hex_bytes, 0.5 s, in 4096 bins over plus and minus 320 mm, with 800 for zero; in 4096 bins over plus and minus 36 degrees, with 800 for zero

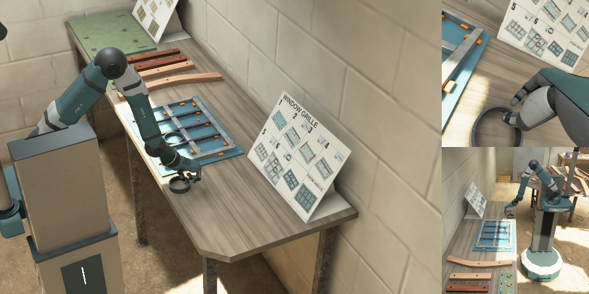R -112 1410 1675, -2 98 18, 100 1 8, 8, tips 15 31 124, 15 63 125, 6 44 74. Base. Camera 1431, 0 60 80, 100 0 0

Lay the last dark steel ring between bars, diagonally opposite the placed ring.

7FE7FD81F800800800EBD800800800800800800800800800800800800
